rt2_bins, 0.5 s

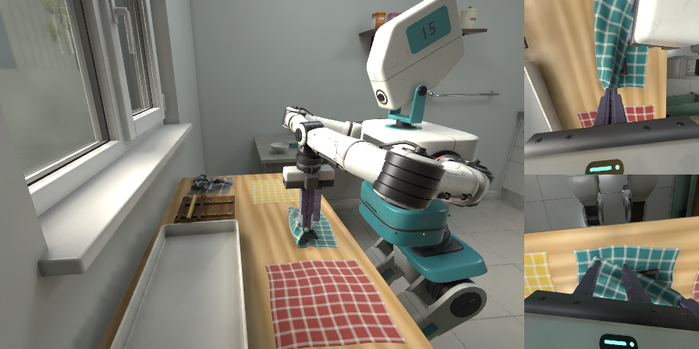R 315 -31 30, 0 0 -100, 22 97 0, 48. L 385 109 79, 0 -4 -100, -100 -1 0, 2. Base. Camera 561 803 485, -7 -94 -34, -100 8 -1

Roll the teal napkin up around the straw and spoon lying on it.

0 128 129 121 128 128 134 159 128 128 128 128 128 128 249 128 128 128
